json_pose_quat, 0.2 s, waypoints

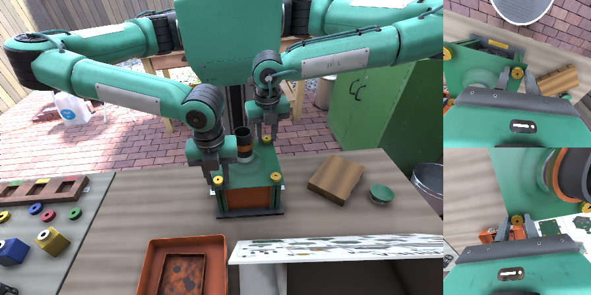R 548 -67 971, 0 0 -100, 2 100 0, 32. L 402 77 971, -1 0 -100, -12 99 0, 32. Base. Camera 912 -6 1392, -75 -8 -65, 0 99 -12
{"right": {"position": [0.548, -0.067, 0.971], "rotation": [0.002, 0.011, 1.000, 0.000], "gripper": 0.032}, "left": {"position": [0.402, 0.077, 0.971], "rotation": [0.003, 0.058, -0.998, 0.000], "gripper": 0.032}, "base": [0.000, 0.000, 0.000]}

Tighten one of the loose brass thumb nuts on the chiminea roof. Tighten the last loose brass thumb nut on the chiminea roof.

{"right": {"position": [0.548, -0.067, 0.970], "rotation": [0.001, -0.223, 0.975, 0.000]}, "left": {"position": [0.401, 0.077, 0.969], "rotation": [0.001, 0.289, -0.957, -0.004]}}
